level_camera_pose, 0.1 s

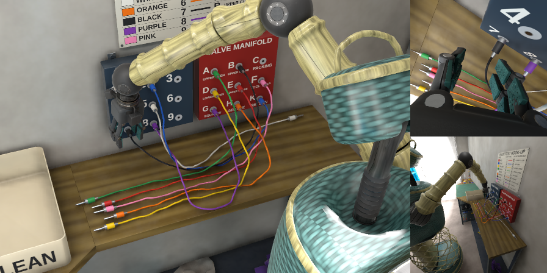R -221 1046 1256, -11 98 17, 82 -1 57, 56. Base. Camera 2007, 1 64 77, 100 -1 0
R445761564489598517582499557056 B500500500

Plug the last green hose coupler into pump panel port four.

R443760559488598513571499570056
